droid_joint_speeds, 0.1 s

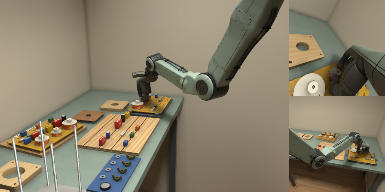R joints 31 23 79 -12 -63 19, 642 -367 37, 4 -5 -100, 66 -75 6, 16, tips 22 32 129, 23 81 131, 8 52 89, -13 48 79. Torso joints 669. Camera 57 906 503, 39 -87 -30, -91 -41 -1

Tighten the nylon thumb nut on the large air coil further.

[0.17, -0.01, 0.07, 0.59, 0.06, -0.89, 0.86, 0.000, 0.000, 0.000, 0.000, 0.000, 0.000, 0.000, 0.000, 0.000, 0.000, 0.000, 0.000, 0.000]
